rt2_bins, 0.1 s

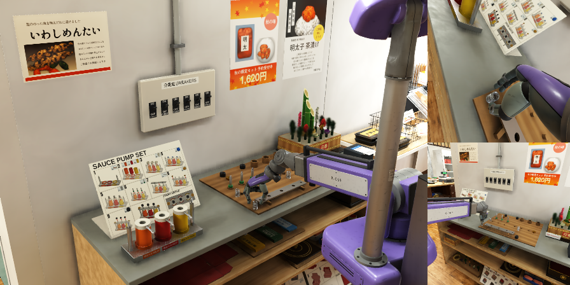R 615 182 47, 0 0 -100, 61 79 0, 35, tips 15 22 122, 24 72 123, 6 72 123, -9 31 79, -19 32 70. Base. Camera -790 948 925, 86 -35 -36, -38 -92 0

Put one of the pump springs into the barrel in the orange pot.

0 128 128 128 128 128 128 159 128 128 128 128 128 128 128 128 128 128 128 128 128 128 128 128 128 128
